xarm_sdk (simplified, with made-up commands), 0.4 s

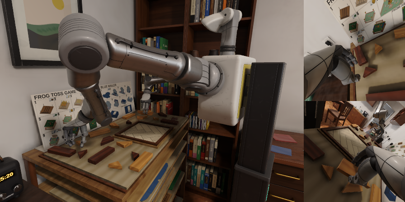R 667 -131 84, -1 4 -100, -45 89 3, 39, tips 14 23 134, 26 78 136, 7 78 135, -11 46 60. L 529 496 91, 3 1 -100, -87 -49 -3, 35, tips 14 -25 134, 26 -76 135, 7 -77 135, -11 -44 71. Base. Camera -177 790 449, 63 -74 -22, -76 -65 1
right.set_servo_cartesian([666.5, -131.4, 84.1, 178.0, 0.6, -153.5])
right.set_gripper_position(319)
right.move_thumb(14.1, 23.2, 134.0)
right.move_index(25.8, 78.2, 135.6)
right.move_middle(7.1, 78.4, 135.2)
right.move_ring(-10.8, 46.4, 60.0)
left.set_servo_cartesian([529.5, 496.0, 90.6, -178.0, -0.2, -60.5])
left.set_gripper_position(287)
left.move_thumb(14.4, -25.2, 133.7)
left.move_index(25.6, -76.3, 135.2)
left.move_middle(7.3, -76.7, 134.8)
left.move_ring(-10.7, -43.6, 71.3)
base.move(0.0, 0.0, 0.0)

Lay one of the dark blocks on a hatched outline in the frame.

right.set_servo_cartesian([591.6, -95.9, 84.4, 178.0, -0.3, -112.7])
right.set_gripper_position(197)
right.move_thumb(15.8, 45.8, 128.1)
right.move_index(24.8, 66.2, 132.7)
right.move_middle(6.9, 66.9, 132.0)
right.move_ring(-10.8, 46.1, 59.8)
left.set_servo_cartesian([529.3, 496.0, 91.5, -177.9, -0.2, -60.4])
left.set_gripper_position(289)
left.move_thumb(14.7, -24.7, 133.6)
left.move_index(25.6, -75.6, 135.2)
left.move_ring(-10.7, -44.3, 71.3)
